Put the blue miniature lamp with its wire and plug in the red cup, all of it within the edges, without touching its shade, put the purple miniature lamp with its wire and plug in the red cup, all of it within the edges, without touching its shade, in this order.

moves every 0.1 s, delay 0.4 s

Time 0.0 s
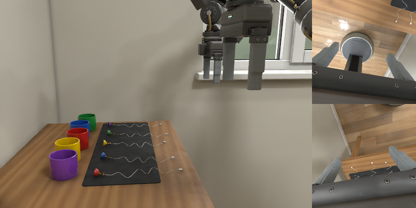C513 R547533483500600500509500400110e597442514 L537520373500600500491500600110e567437317

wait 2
R500500501
R501500504499499501500
R502499507499497502500
R503499509499496502500e511502506
R504500511499495502500e513502507
R504501512498494503500e516506510
R504502513497493503500e519510513
R505503515497492504500e520512514
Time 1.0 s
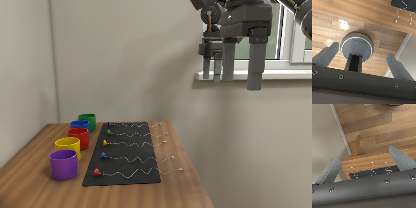C513 R547533484499600500510500400110e599444516 L537520373500600500491500600110e567437318

R506505515497491504500e522514515
R506507514497489505500e522516515
R506510513496488505500e522520516
R506512511496486506500e522523516
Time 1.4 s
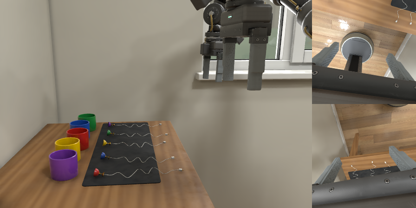C513 R549533489495600496519497402110e606446520 L537520373500600500491500600110e567437317

R505514508496484507500e520527516
R504517504495482507500
R502519500495480508500
R500521495496478509500e511537514
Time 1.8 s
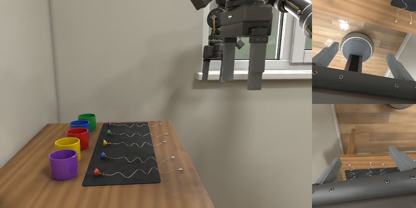C513 R552536495489599490534494406110e615453526 L537520373500600500491500600110e567437318

R498521490496477509500e505538512
R495522485496475510500e500539510
R493522481497473512500e496539507
R490520476498471513500e491538506
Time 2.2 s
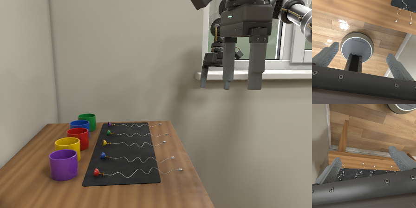C513 R553543497483596479558492419110e623465533 L537520373500600500491500600110e567437317

R488518471499470513500e484536504
R486516469500469514500e479532501
R485514466501468515500e476528499
R485511464501467516500e474525497
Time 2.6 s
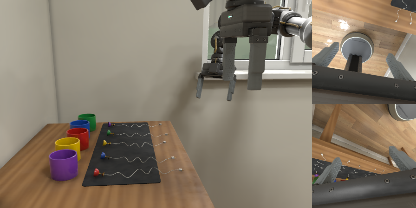C513 R551552492479592467583499445110e623481537 L537520373500600500491500600110e567437317

R485508464502466516500e471522495
R484506464504465517500e467517493
R484503465506466518500e465506491 Le501500500
R485500468507467518500e468500490
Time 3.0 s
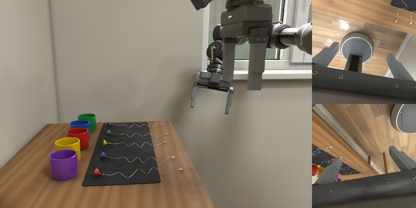C513 R545559479478587456598518487110e615495538 L537520373500600500491500600110e567437318

R486497470508467518500e467496489
R487497473508468516500e467493487
R487496477509469516500e469488487
R488495481510470516500e472484488
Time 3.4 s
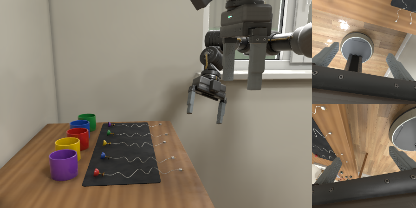C513 R539562464481585451585539535110e602502535 L537520373500600500491500600110e566437318

R489494485510473515500e476484486
R489493487510474514500e478480488
R490493491511476513500e480480487
R491493495511479512500e484481488
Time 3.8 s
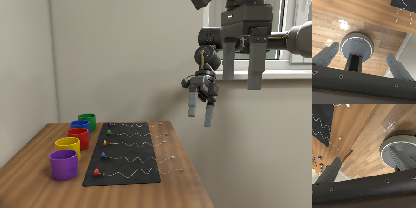C513 R533561453483586453548549572110e588499530 L537520373500600500491500600110e567437318

R492492497510480511500e487480488
R492493498509483509500e489480489
R493493500509485508500e491481490
R494494501508487507500e493483491
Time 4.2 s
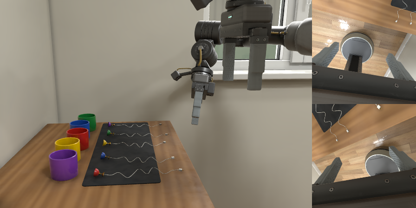C513 R529559448482590459507543590110e579491524 L537520373500600500491500600110e567437318

R495494501507489505500e495485494
R496495501505492504500e496489494
R497497501504494503500e497493496
R498498501
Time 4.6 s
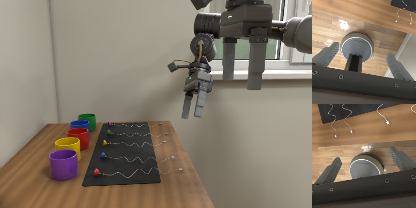C513 R525556447479592467478529593110e574483520 L537520373500600500491500600110e567437318

R499498501501499501500
hold
hold
R495500490502500498460
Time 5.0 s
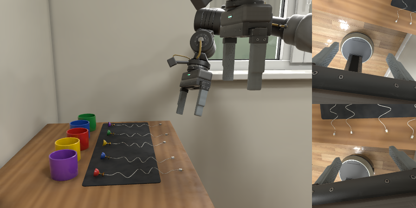C513 R523554448477593472464519591110e572479518 L537520373500600500491500600110e567437318

R489501480505500496460
R482504469508500493460
R479509462510500492460
R480518462511500491460e454492436
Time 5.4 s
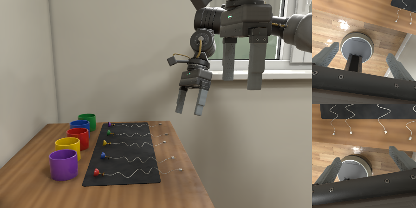C513 R523553448477593472463518591110e572478518 L537520373500600500491500600110e567437318

R483527468511500492460e461500439
R488534479510500493465e469510448
R494536488508500493500e477516459
R498531496506500495500
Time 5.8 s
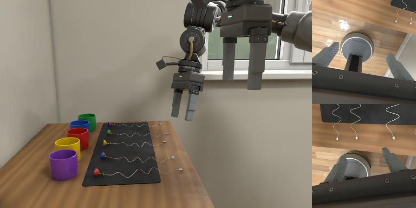C513 R517555437485597482465512593074e556474501 L537520373500600500491500600110e567437318

R499523499505500497500
R500512501
hold
R501500500500500500500
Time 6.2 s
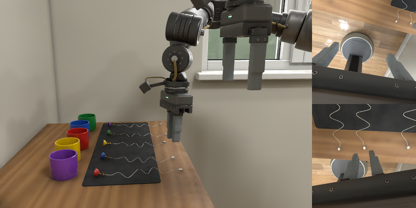C513 R511566427495600494465504594024e543476478 L537520373500600500491500600110e567437318

hold
R500500500500500500497
R500502500500501500500
R500504500500502500500
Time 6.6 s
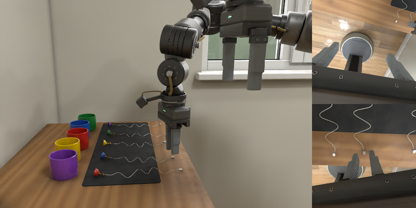C513 R511575427500600500465500594024e540480474 L537520373500600500491500600110e567437318

R500505500500502500500
R500506500500502500497
R500506500500502500500
R501506500500502500500
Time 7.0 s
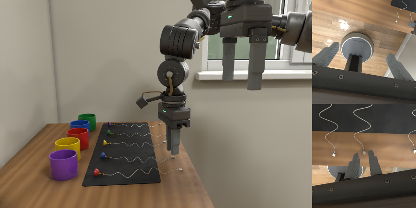C513 R511575427500600500466500594021e540480474 L537520373500600500491500600110e567437318

R501506500500502500500
R500506500
R500505500
R500505500
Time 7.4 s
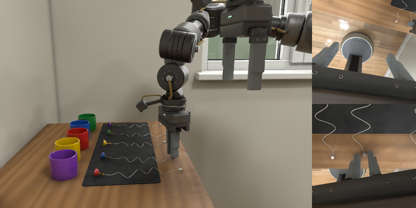C513 R511578427500600500469500595018e540482474 L537520373500600500491500600110e567437318

R500506500
R500500500
hold
hold
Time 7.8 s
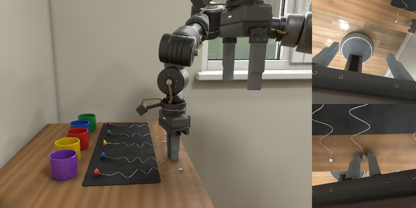C513 R511580427500600500470500596018e539484473 L537520373500600500491500600110e567437318

hold
hold
hold
R500500500500500500488
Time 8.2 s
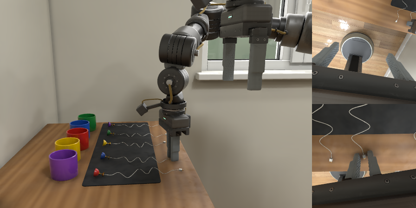C513 R511580427500600500470500596018e539484474 L537520373500600500491500600110e567437318

hold
hold
hold
hold
hold
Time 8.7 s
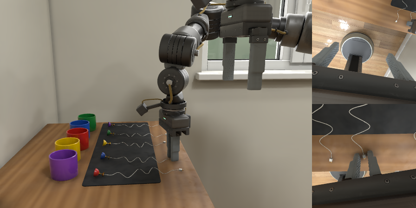C513 R511580427500600500470500596018e539484474 L537520373500600500491500600110e567437318

R499491500
R497481499500500501500
R491470498501499502500
R486464497501498502500
R479458496501498503500
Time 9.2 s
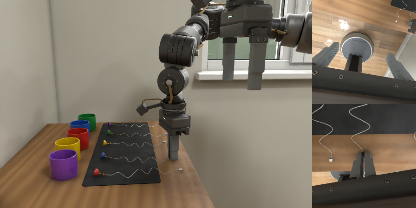C513 R511580427500600500470500596006e539484474 L537520373500600500491500600110e567437318

R476455496501498504500
R473454496501497505500e506465483
R471452496502496506500e508461479
R470452495502496507500e508466478
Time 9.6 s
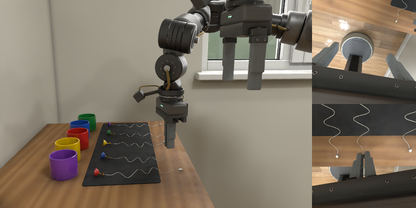C513 R508569426498600501469499595006e540477473 L537520373500600500491500600110e567437318

R470453496502496507500
R468453497502496507500
R468455499502496508500
R468455499502495508500
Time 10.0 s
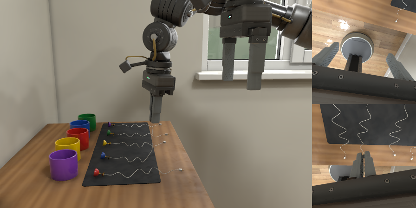C513 R498553425493600502466496594006e543464466 L537520373500600500491500600110e567437318

R469454500502495509500
R468453502502495509500
R468454504502495509500
R469456507503495509500
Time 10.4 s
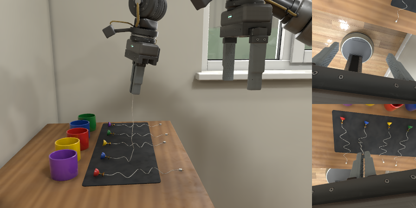C513 R484531423481598504461489591006e545454458 L537520373500600500491500600110e567437318

R470458509503495510500
R473461513502494510500
R477466516502494509500
R480471517502495509500
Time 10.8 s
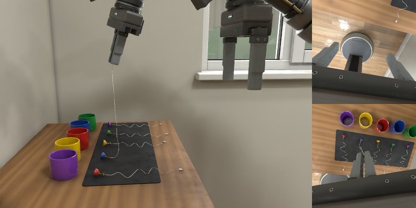C513 R471512424470595505456482588006e548448448 L537520373500600500491500600110e567437318

R483476516502496509500
R485479514502495509500
R485482512502495508500e499501509
R485485510502496507500e497505504
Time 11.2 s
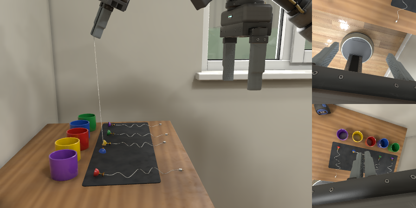C513 R460496429457590505452473583006e549445442 L537520373500600500491500600110e567437318

R484488509502496507500e497505503
R483489509502496507500
R484489509502496506500
R485490511501497506500
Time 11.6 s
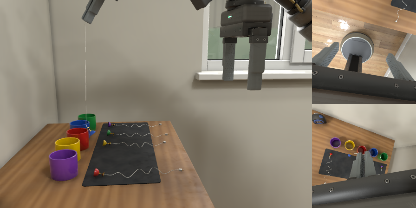C513 R453487435446584504450464579006e550444445 L537520373500600500491500600110e567437318

R485492512501498505500
R486494515501498504500
R489495515501498503500
R492495515501499503500
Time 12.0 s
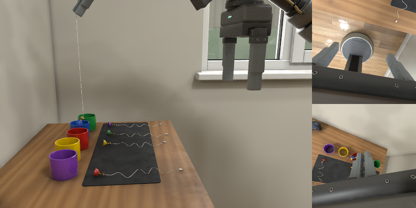C513 R446482439439579503449458575006e549446445 L537520373500600500491500600110e567437318

R495496513500499502500
R498498508
hold
hold
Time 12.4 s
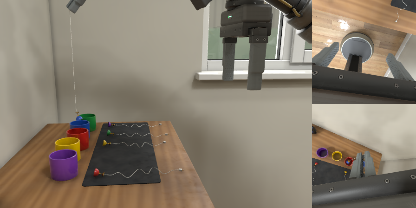C513 R441480445434575502449454573006e547449445 L537520373500600500491500600110e567437318

hold
hold
hold
hold
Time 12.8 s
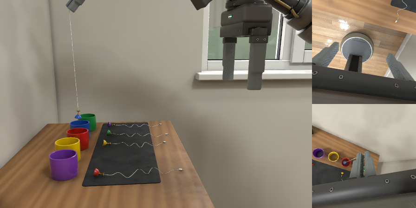C513 R439479449433574501449453572006e547450447 L537520373500600500491500600110e567437318

hold
hold
hold
hold
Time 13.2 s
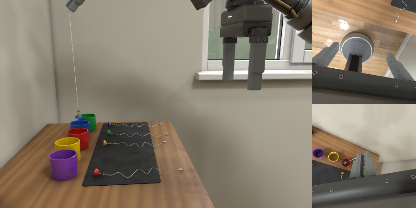C513 R439479449433574501449453572006e547450447 L537520373500600500491500600110e567437318

hold
hold
hold
hold
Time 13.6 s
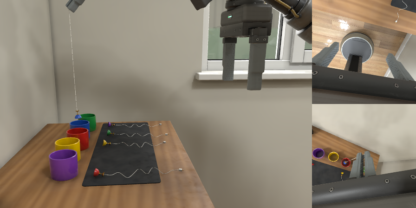C513 R439479449433574501449453572006e547450447 L537520373500600500491500600110e567437318

hold
hold
hold
hold
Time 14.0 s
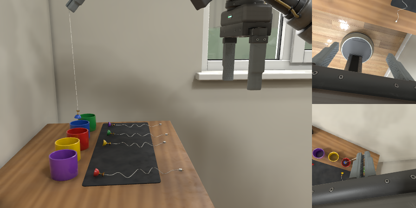C513 R439479449433574501449453572006e547450447 L537520373500600500491500600110e567437318

hold
hold
R506516495
R512531489
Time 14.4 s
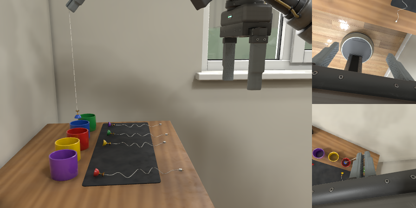C513 R439479449433574501449453572006e547450447 L537520373500600500491500600110e567437318

R511534491e503504541
R507534498e498512531
R502535503
R500534504
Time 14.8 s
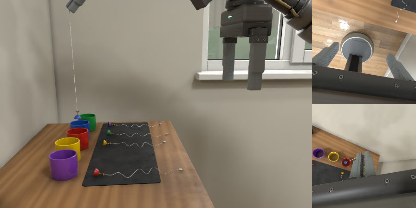C513 R440481448433574502449453572006e547449450 L537520373500600500491500600110e567437318

R500528503
R501521501
R501517498500500499500
R499518495
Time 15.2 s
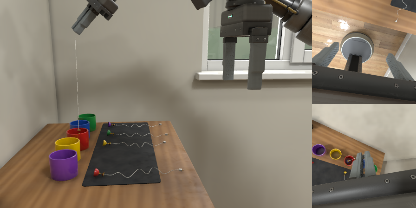C513 R443495446433574502450453572006e548452464 L537520373500600500491500600110e567437318

R498518495500500499500
R499520496500500498500
R500520499500500497500
R500521501500500497500
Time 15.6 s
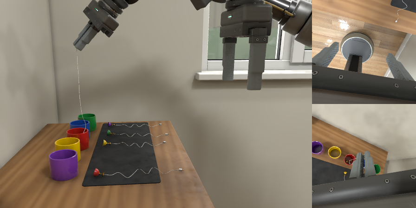C513 R443505447433574501449453572006e547457469 L537520373500600500491500600110e567437318

R499522504500500497500
R498523507500500496500
R498524508500500496500
R497526509500500496500
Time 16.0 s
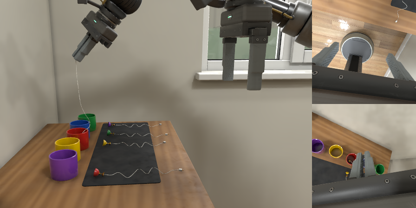C513 R443513445435576502448454572006e545460468 L537520373500600500491500600110e567437318

R497527508500500496500
R497528506500499496500
R498530502500500495500
R498532500500500495500
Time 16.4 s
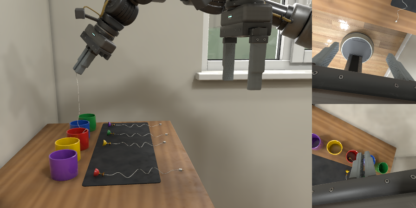C513 R442523448439580502446457572006e542465467 L537520373500600500491500600110e567437318

R499533497500500496500
R500534497500500497500
R499534496500500497500
R498535497500500497500
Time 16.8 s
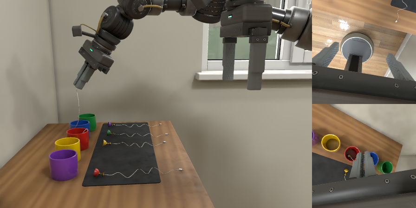C513 R441535450445583501443461572006e539472465 L537520373500600500491500600110e567437318

R497535497501500497500
R497535498
R498532499500500499500
R498528499
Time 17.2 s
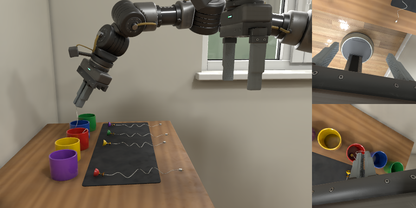C513 R441549449449586501441464572006e536481460 L537520373500600500491500600110e567437318

R497522499500500499500
R497518499
R498509499
hold
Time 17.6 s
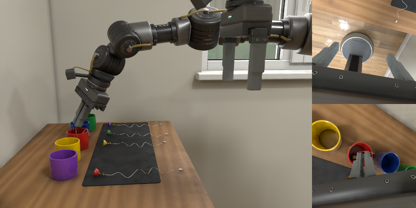C513 R439564448452588501439466572006e534492454 L537520373500600500491500600110e567437318

hold
hold
hold
R500500499
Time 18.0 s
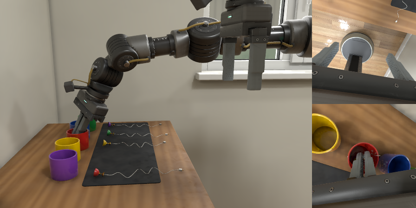C513 R438571448453588501439467572006e534499448 L537520373500600500491500600110e567437318

hold
hold
R502488501
R504475501
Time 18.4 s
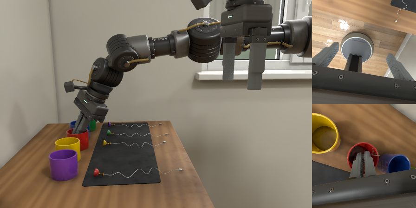C513 R438571448453588501439467572006e534499448 L537520373500600500491500600110e567437318

R505461501
R505455499
R503450497
R502450495
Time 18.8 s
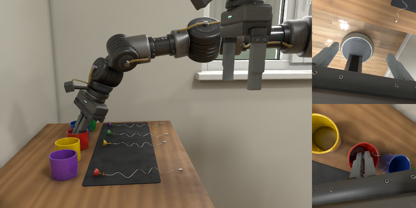C513 R439570448453588502439466572006e534498449 L537520373500600500491500600110e567437318

R500450494
R499451493
R499459494
R499468495
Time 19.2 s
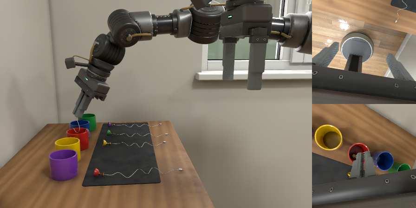C513 R440552448453588501439466572006e535485454 L537520373500600500491500600110e567437318

R499482497
hold
hold
hold
